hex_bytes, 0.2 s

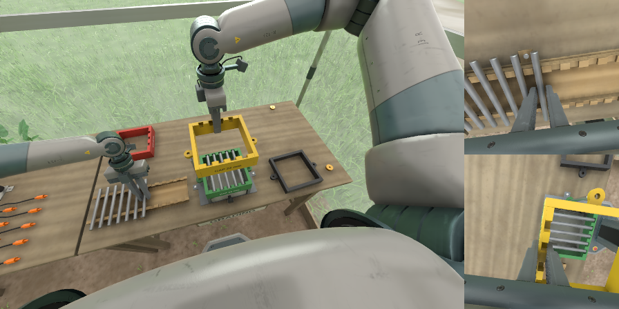R -53 392 386, 0 100 1, 25 1 -97, 14. L -365 631 223, 9 94 -33, 97 0 25, 19. Base. Camera 657, 0 82 57, 100 0 0

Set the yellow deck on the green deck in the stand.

81780485B7EE7FA800FFC800800800800800800DAB800800800
